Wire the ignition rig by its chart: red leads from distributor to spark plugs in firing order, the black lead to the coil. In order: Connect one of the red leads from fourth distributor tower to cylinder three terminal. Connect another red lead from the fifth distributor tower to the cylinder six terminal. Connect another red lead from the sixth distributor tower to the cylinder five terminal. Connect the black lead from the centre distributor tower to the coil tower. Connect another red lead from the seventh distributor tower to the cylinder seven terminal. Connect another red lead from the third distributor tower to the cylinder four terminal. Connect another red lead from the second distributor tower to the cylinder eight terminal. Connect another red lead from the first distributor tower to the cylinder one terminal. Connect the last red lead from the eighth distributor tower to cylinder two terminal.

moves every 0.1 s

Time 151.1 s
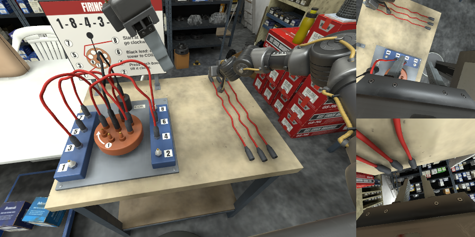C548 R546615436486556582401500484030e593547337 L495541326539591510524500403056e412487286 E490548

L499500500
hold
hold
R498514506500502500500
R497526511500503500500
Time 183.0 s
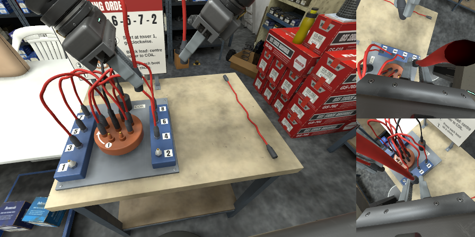C548 R502546339448583518535501594018e602497313 L478549319551585511524498403018e389499284 E490548

R447500476500503500500 L442501484501500499500e450512464
R446499476500503500500 L442500483501500499500e453513461
R446499476500503501500 L441500483501500499500e456515459
R445499476500503501500 L441500483e459518458
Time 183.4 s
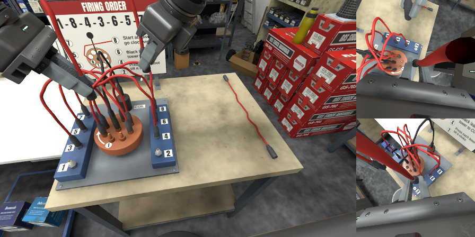C548 R481546329448583520539502592018e582490315 L455549313553584512524499403018e369505269 E490548

R446500476500502500500 L442500484501501499500e464518458
R446500476500502500500 L442500484e468519458
R447501477500503500500 L442501485501500499500e472519459
R447506477 L443507485
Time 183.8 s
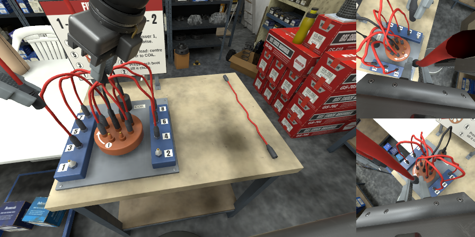C548 R459546320450584522542502591018e559485313 L432550306554583513524500403017e356513252 E490548

R450514478500502501500 L447515486501500499500
R460529482500502501500 L458531488
R472542488e462516503 L470545493
R486552494e473521510 L484556497
